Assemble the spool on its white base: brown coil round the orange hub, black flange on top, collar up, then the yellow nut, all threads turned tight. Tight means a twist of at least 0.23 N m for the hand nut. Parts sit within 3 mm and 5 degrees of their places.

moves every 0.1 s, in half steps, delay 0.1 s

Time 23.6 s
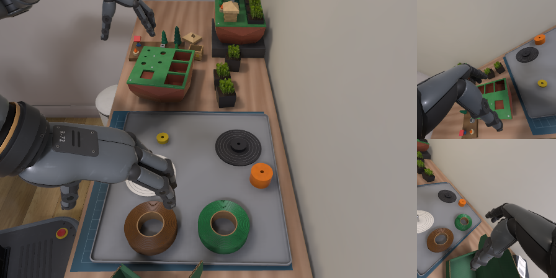C549 R475586301500600500596500528096t517487622i529606624m506607625r482607621e405589234 L452607429501600501404501472096t517513622i529394623m506393625r482393621e362604467

hold
Re489482495
Re469458486
Re458440486
Re458438490
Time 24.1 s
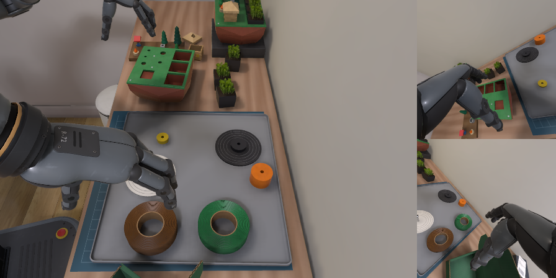C549 R475586301500600500596500528096t517487622i529606623m506607625r482607621e402585233 L452607429500600501404501472096t517513622i529394623m506393625r482393621e362604467

Re465446495
Re470458498
Re478466501
hold
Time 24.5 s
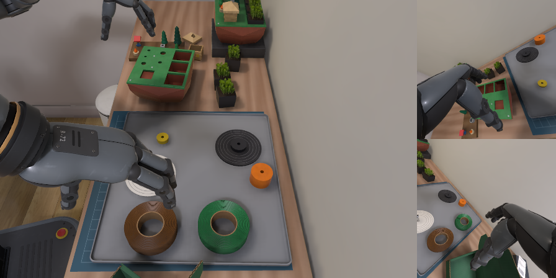C549 R475586301500600500596500528096t517487622i529606623m506607625r482607621e395574232 L452607429500600501404501472096t517513622i529394623m506393625r482393621e362604467

Re489486500
hold
hold
hold
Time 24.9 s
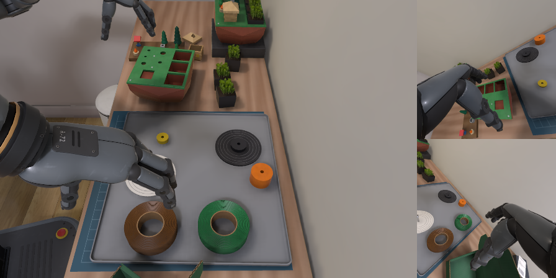C549 R475586301500600500596500528096t517487622i529606623m506607625r482607621e392570232 L452607429501600501404501472096t517513622i529394623m506393625r482393621e362604467

R506506505500502500500t500503501i500497501m500496500r500496500
R518516515502506501500t500504501i500496501m500495500r500495500
R533532530504510500500t500504501i500496501m500495500r500495500
R549544542505516498500t500504501i499494500m500495500r500495500
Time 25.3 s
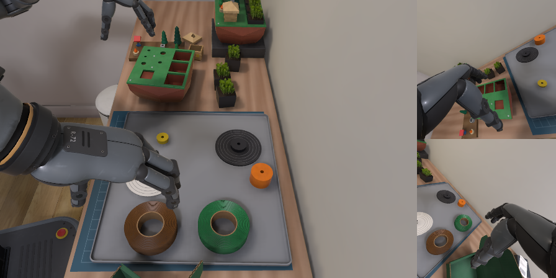C549 R477588303500600501597500525095t517491623i529602625m506603625r482602621e395572233 L451607429501600501404501472096t517513622i529394623m506393625r482393621e362604467

R559556553505522498500t500505501m500495500r500495500
R565562560507526499500t500512502i500495501m500498500
R566564563510530498500t500503500i500499500m500498500
R567564561510532498500t500507501i500494501m500497500
